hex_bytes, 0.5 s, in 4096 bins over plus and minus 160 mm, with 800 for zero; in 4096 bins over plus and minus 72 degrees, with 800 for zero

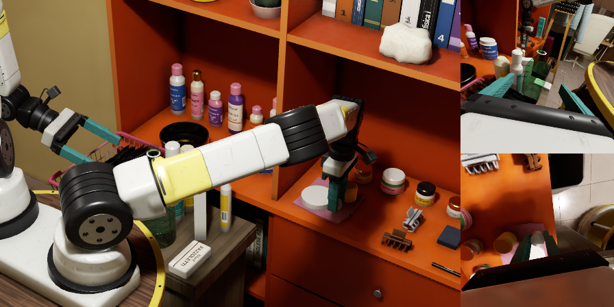R 276 1175 1504, 0 100 0, -50 0 -86, 31. L -293 1055 1536, 88 37 -28, -30 0 -95, 110. Camera 1954, 1 57 82, 100 -1 0

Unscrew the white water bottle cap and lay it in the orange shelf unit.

7F87CA9267FB7FE802FFF80080080180080080000A
